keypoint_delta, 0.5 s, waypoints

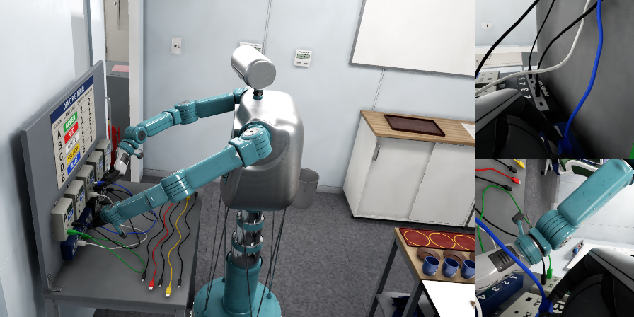R -420 885 1396, -70 67 -24, 33 0 -94, 4, tips 15 34 124, 16 60 125, 7 46 62. L -466 1071 1374, -74 68 3, -3 1 -100, 6, tips 16 -32 125, 16 -61 126, 7 -45 63. Base. Camera 1138, 5 46 88, 99 -10 0

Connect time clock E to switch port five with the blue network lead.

R501500500500499495497499504t501506498i501493498m500500500 L501500500500500491500500509t499506499i499494499m500500508 B500500500
